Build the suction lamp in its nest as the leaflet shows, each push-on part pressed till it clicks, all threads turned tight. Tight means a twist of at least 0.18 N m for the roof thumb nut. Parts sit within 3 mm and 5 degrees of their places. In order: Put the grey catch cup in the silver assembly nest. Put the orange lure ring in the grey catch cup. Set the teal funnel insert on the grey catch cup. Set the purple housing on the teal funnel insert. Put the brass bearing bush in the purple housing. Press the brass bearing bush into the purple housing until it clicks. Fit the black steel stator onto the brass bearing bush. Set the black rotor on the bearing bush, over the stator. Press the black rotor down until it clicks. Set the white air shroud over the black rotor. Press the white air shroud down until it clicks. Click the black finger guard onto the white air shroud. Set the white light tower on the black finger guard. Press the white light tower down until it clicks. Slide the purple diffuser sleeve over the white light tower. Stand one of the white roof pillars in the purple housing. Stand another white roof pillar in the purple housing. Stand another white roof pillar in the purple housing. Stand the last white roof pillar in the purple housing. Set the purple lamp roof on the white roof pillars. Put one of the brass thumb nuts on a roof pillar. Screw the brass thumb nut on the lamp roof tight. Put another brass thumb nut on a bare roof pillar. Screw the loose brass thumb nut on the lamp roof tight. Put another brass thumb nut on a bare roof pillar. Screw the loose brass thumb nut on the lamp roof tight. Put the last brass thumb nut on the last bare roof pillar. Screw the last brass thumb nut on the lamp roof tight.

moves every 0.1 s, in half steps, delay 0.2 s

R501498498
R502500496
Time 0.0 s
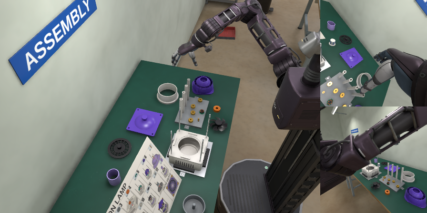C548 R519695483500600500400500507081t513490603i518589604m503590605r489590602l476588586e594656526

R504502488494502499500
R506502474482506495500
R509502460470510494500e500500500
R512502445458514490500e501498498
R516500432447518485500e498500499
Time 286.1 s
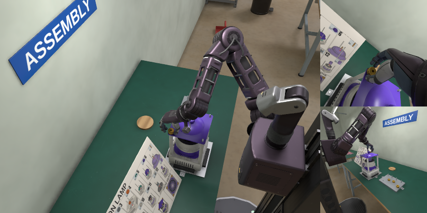C548 R499719408500600500407500537031t513518604i520561605m505561605r492533554l482532549e553641448

R502500496500430500500t500505500i500496500m500495500e535556560
R501498498501454503500t500499500i500496500m500495500
Rt500499500i500496500m500495500
R499500497500498500500i500496500m500495500
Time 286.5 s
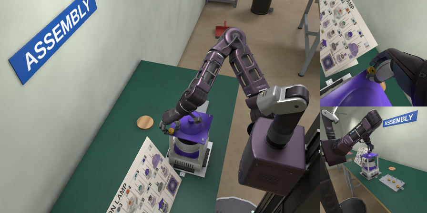C548 R500719408500600500401500486023t513521605i520557605m505556605r492534555l482533550e561652462

Ri500496501m501500500
Ri500496500
Ri500494500
R501500498500502500500t500505499i499497499m500497499
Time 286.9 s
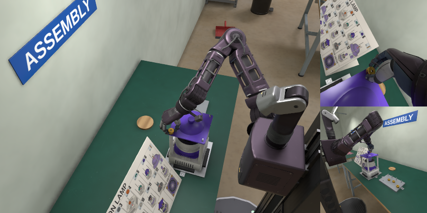C548 R499719409500600500401500483021t513519605i520552606m505553606r492534555l482533550e562654464

R499500497500504500500t500513497i499494498m499494498r500500499l501500498
R501500498500516500500t501519494i498491496m499491496r500500497
R501500498500530500500t502522493i498490496m499491496l501500498
R499500497501538498500t502518495i498491497m500492497l501500498
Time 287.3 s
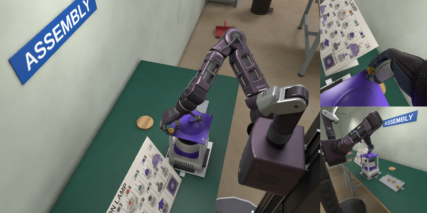C548 R499719409500600500401500486018t513520604i520550606m505552605r492534555l482533549e562654464

R498498499500540500500t502516496i498492497r500500498l500500498
R500498500500526500500t505518495i498492497m500490496r500500498l500500498
Rt507521494i498491497m499489495r500500498l500500498
R500500500t508523492i498491496m498488494r500500498
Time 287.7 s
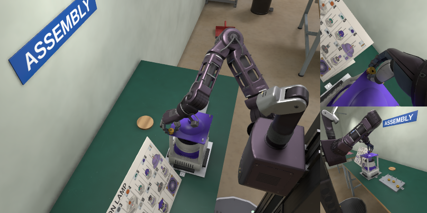C548 R499719408500600500401500512017t509521604i520549605m506553606r492533552l482533547e558651460

Rr500500498l500501498
R500500500500504500500t509523492r500501498
R500500500500530500500l500501498
R499500502500554500500
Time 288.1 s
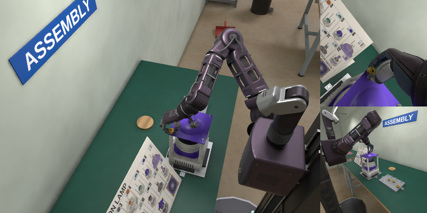C548 R499719408500600500401500514016t509522604i520548605m505553605r492533549l482534545e557651459

R499500502502544501500
Rt511522493i497490497m501487495r500501499l500501499
hold
Rt513522492m500486494
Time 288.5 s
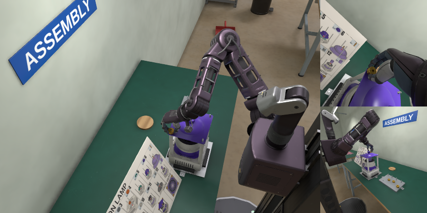C548 R499719408499600500408499540016t507523604i520548604m504553605r492534548l482534543e552648454

Rt511518495i498492497m499489495
R500500500501502498500t504507499i499497499m500496499
Rt500499500i500501500m500501500
Rt500497500i500503500m500503500
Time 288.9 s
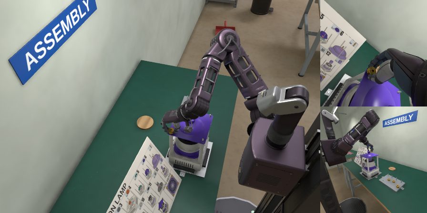C548 R499719409499600500409499540016t507522604i521548605m505554605r492535547l482535543e552648454

Rt500496500i500505500m500505500
Rt503489500i499516499m500511500r500498502l501498502
Rt504491500i499518499r500499505l500498505
Rt504496500i499511499l500499503
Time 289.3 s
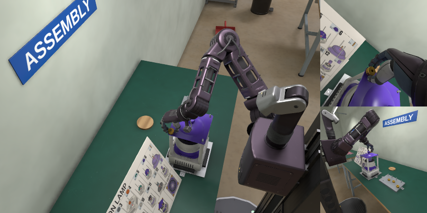C548 R499719409500600500409500541025t507518604i521553605m505558606r492535547l482535543e552647453

Rt503501500i499502500r500500503l500500502
Rr500500502l500500502
hold
Rr500500502l500500502
hold
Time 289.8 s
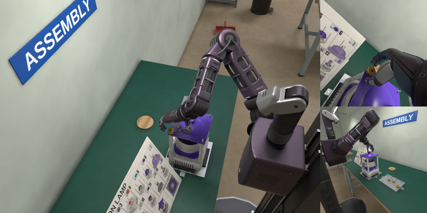C548 R499719409500600500409500541041t512513604i520566605m505566606r492534553l482533547e552647453

R501496498r500500502l501500502
R501494498
hold
R499498497
hold
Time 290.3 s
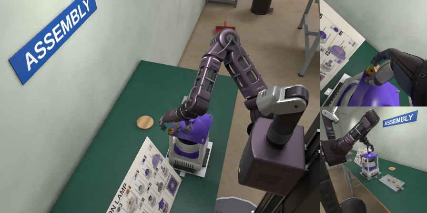C548 R499718409500600500409500541040t512513604i520566605m505566606r492534555l482533550e552647453

hold
R501486498e510488498
R501468498
R502446496
R502432496
